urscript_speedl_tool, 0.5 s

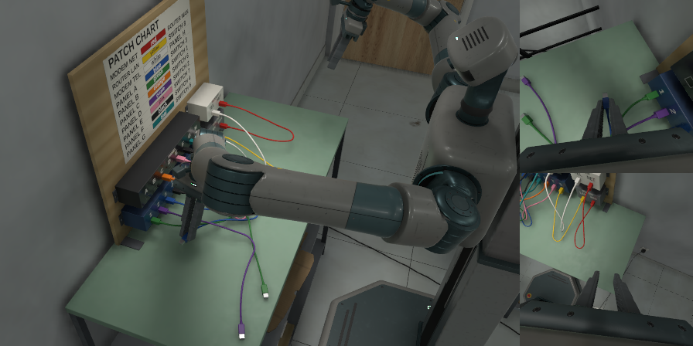R 253 784 1412, -31 95 2, 9 0 100, 34. L -171 984 840, -24 91 -35, -83 0 56, 14. Base. Camera 1054, 1 67 74, 100 -2 0

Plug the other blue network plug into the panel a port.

speedl(in_tool([0.000, 0.000, 0.000, 0.00, 0.00, 0.00]), a=5) # right
rq_move(188) # right
speedl(in_tool([0.025, 0.010, -0.088, -0.42, -0.02, 0.92]), a=5) # left
rq_move(255) # left
set_base([0.000, 0.000, 0.000])
